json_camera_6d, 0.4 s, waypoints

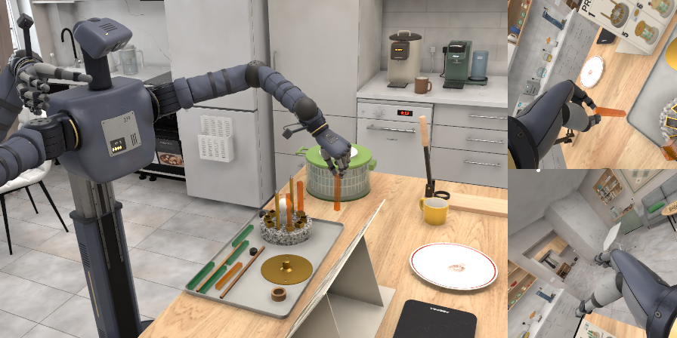R -355 -160 975, 93 22 -31, -37 35 -86, 96, tips 15 -12 123, 21 106 124, 4 106 125, -13 107 122, -28 104 102. L 259 14 1591, 26 81 52, -61 -28 74, 3, tips 15 -34 125, 16 -60 126, 6 -45 66, -10 -42 58, -22 -41 53. Camera 866, -6 -92 -40
{"right": {"position": [-0.355, -0.160, 0.975], "rotation": [0.083, -0.912, -0.402, -0.369, 0.347, -0.862], "gripper": 0.096, "thumb": [0.015, -0.012, 0.123], "index": [0.021, 0.106, 0.124], "middle": [0.004, 0.106, 0.125], "ring": [-0.013, 0.107, 0.122], "little": [-0.028, 0.104, 0.102]}, "left": {"position": [0.259, 0.014, 1.591], "rotation": [-0.751, 0.508, -0.421, -0.608, -0.283, 0.742], "gripper": 0.003, "thumb": [0.015, -0.034, 0.125], "index": [0.016, -0.060, 0.126], "middle": [0.006, -0.045, 0.066], "ring": [-0.010, -0.042, 0.058], "little": [-0.022, -0.041, 0.053]}}

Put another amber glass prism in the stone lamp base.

{"right": {"position": [-0.355, -0.161, 0.976], "rotation": [0.083, -0.912, -0.402, -0.370, 0.346, -0.862], "gripper": 0.096, "thumb": [0.015, -0.012, 0.123], "index": [0.021, 0.106, 0.124], "middle": [0.004, 0.106, 0.125], "ring": [-0.013, 0.107, 0.122], "little": [-0.028, 0.104, 0.102]}, "left": {"position": [0.224, -0.018, 1.668], "rotation": [-0.864, 0.435, -0.252, -0.416, -0.338, 0.844], "gripper": 0.000, "thumb": [0.016, -0.041, 0.123], "index": [0.017, -0.053, 0.124], "middle": [0.006, -0.044, 0.066], "ring": [-0.011, -0.042, 0.058], "little": [-0.021, -0.041, 0.054]}}
